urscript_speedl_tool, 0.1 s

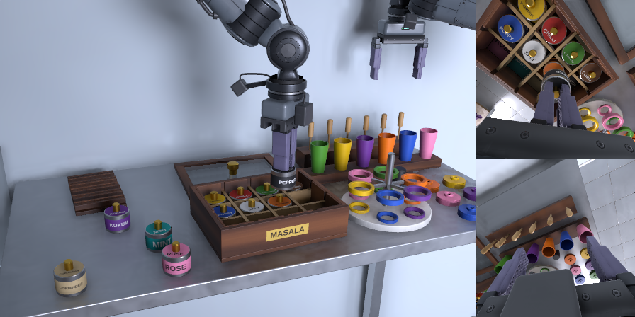R 376 262 1198, 0 100 0, 100 0 8, 94. L 85 352 863, 1 100 0, 53 0 85, 12. Base. Camera 479, 0 37 93, 100 0 0

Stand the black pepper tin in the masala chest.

speedl(in_tool([0.000, 0.000, 0.000, 0.00, 0.00, 0.00]), a=5) # right
rq_move(0) # right
speedl(in_tool([-0.081, 0.113, 0.016, 0.00, 0.01, 0.07]), a=5) # left
rq_move(255) # left
set_base([0.000, 0.000, 0.00])
